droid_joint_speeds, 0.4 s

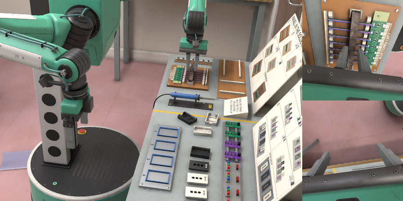R joints 65 131 -68 117 106 -85 -12, 208 -661 928, 0 0 -100, 0 100 0, 110. L joints 98 21 -101 110 -86 80 -6, 485 10 831, 0 0 -100, -100 6 0, 22. Torso joints 494. Base. Camera 542 -1580 1621, -12 85 -52, 99 16 3

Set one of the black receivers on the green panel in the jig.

[0.00, 0.00, 0.00, 0.00, 0.00, 0.00, 0.00, 0.00, 0.04, 0.45, -0.04, 0.48, -0.16, -0.08, -1.39, 0.88, 0.000, 0.000, 0.000, 0.000]
